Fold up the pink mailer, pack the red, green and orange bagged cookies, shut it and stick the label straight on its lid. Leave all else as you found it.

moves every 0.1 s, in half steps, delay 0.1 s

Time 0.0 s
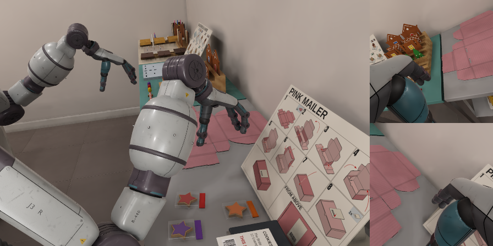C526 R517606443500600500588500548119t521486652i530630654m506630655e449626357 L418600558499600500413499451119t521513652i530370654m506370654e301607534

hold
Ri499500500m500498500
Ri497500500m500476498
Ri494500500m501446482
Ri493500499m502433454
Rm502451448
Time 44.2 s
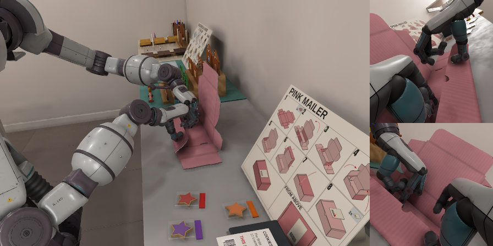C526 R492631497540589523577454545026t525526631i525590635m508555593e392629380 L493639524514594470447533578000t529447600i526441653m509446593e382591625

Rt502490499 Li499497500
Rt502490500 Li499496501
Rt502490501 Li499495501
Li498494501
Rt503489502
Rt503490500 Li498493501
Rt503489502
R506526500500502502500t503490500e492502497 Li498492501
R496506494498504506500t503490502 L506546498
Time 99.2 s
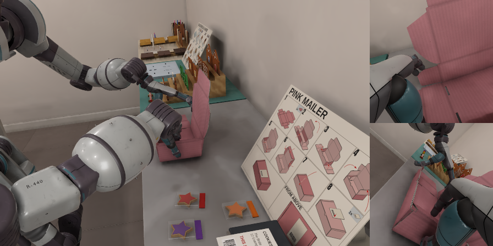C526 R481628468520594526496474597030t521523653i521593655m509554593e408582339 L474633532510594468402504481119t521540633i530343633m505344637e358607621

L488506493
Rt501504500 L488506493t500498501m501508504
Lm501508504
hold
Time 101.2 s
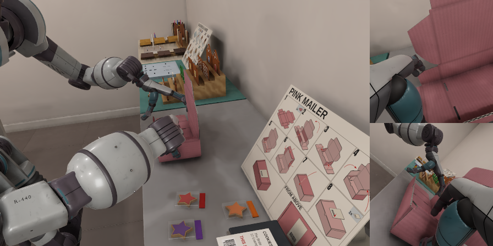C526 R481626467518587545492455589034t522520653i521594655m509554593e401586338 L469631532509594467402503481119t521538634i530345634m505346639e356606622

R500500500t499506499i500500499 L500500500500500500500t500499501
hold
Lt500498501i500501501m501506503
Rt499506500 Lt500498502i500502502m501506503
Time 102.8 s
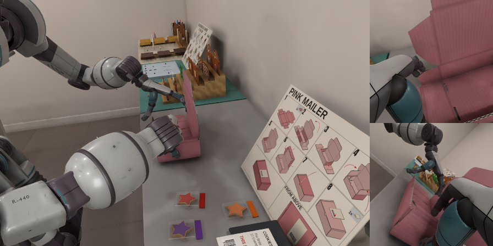C526 R481626467519587545492456589034t522519653i521594654m509554586e400586337 L469631531509594467402503481119t521534638i529346636m505346640e355606622

Rt500508499i500498500m500500499
Rt500509499i500497500m500500498
Rm500500497
Rt500508499m500500497
hold
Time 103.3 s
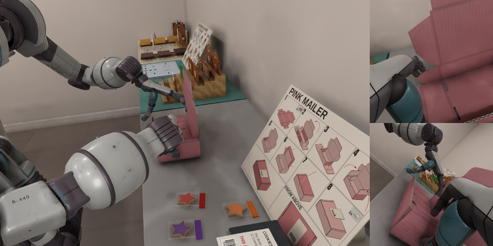C526 R481626467519587545492456589033t522520653i522593654m509555584e400586337 L469631531509594467402503481119t521534638i529346636m505346640e355606622

Rt500506500i500499500
Rt500505500i500501500
Rt500504500m500500501
Rt500504500i500501500m500500503
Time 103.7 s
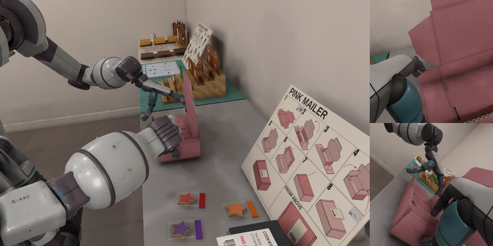C526 R481626467519587545492456589034t522520653i522593654m509555582e400586337 L469631531509594467402503481119t521534638i529346636m505346640e355606622

Rm500500504
Rt500506499i500499500
Rt500508499i500498500m500500501
Rm500500498
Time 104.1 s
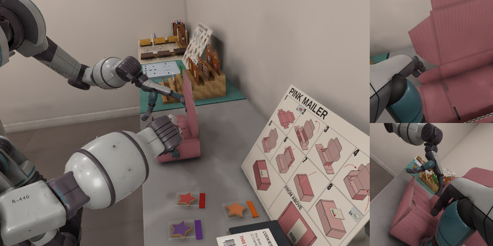C526 R480626467519587545492456589034t522519653i521594654m509555586e400586337 L469631531509594467402503481119t521534638i529346636m505346640e355606622

Rm500500497
Rt499506500
Ri500499500
Rt499505500i501500500m500500501
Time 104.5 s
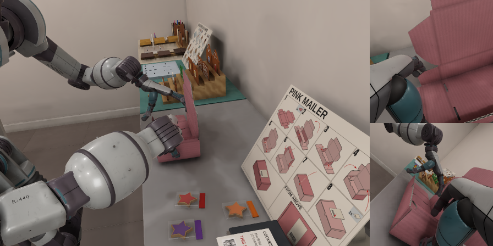C526 R480626467519587545492456589034t522519653i522593654m509555583e400586337 L469631531509594467402503481119t521534638i529346636m505346640e355606622

Rt500505499i500501500
Rt500504499m500500502
Rm500500502
Rt500507499i500499500
Rt500509499i500497500m500500499
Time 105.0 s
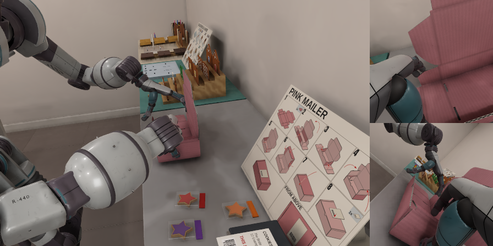C526 R481626467519587545492456589035t522519653i522594654m509554585e400586337 L469631531509594467402503481119t521534638i529346636m505346640e355606622

Rm500500498
hold
Rm500500498
Rt500507500
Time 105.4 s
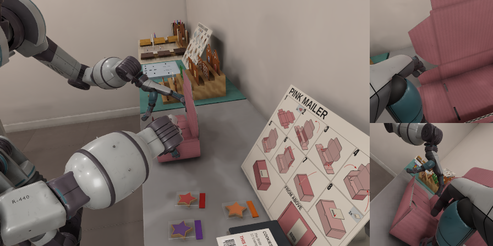C526 R481626467519587545492456589033t522520653i522593655m509555584e400586337 L469631531509594467402503481119t521534638i529346636m505346640e355606622

Rt500506500i500499500
Rt500505500i500501500
Rt500504500m500500502
Ri500501500m500500503
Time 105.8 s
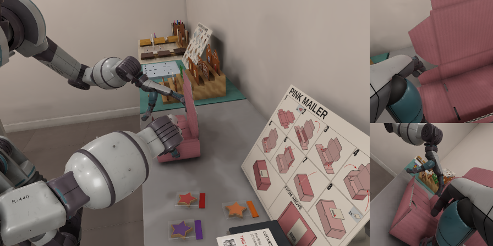C526 R480626467519587545492456589034t522519653i521594655m509555583e400586337 L468631531509594467402503481119t521534638i529346636m505346640e355606622

Rt499504500m500500504
Rt499505499 Lt500500499
R500500500494504502500t499506499i500499500
R500498498488510501500t500507499m500500499
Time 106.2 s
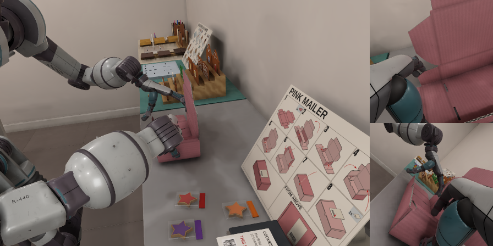C526 R480626467519588543493457590034t521520653i521594655m509554587e401585337 L468631531509594467402503481119t521534637i529346636m505346640e355606622

R500496496486514501500t500507500i500497500m500500498
R498498496484516503500t501505500m500500497 L496514494497504510500i500502501
R500506496476508502500t501504500 L500504498t500499501
R504514496468500502500m500500499 Li500501501m500502501
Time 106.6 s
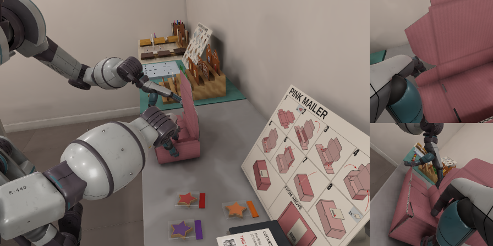C526 R480626466522592532502467594030t521524653i522593655m509555585e402581335 L468632530505594466402499483119t521535636i529348637m506354644e356606622

R506518496464494502500m500500502
R508518497464492500500t500501500m500500503
R506512496476494500500t500496500i500502500m500500508
R502506498490498499500 Lt500501500i500499500
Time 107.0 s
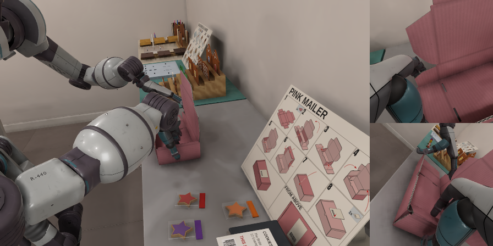C526 R482629464521598508498492600028t522525653i522593655m509554588e412580340 L468633531504594466402498483119t521535637i529349638m506356645e356606622

Ri500503500m500500505
Rt500498500 Lt500502499i500499499
R500500500 L500500500
hold
